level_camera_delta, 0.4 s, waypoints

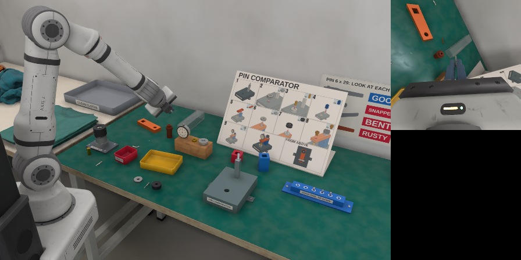R -101 591 1225, 28 67 69, 71 -63 32, 5. Camera 746, 0 49 87, 100 0 0

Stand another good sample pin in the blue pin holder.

R627493413474487461495
